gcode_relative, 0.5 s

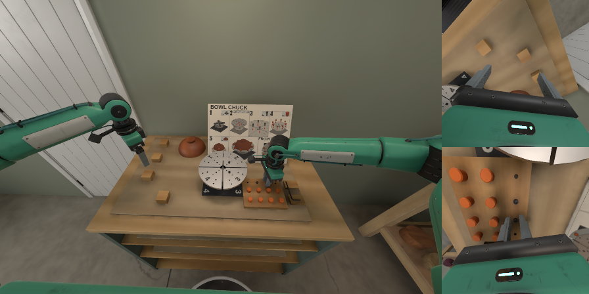R 541 -189 43, 1 1 -100, 98 19 1, 19. L 546 342 186, -1 0 -100, 70 71 0, 104. Base. Camera 140 4 603, 75 3 -66, 3 -100 0

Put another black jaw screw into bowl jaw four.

T1 G91 G1 X0.0 Y-0.6 Z-0.2 A0.0 B0.0 C0.0 S0.0
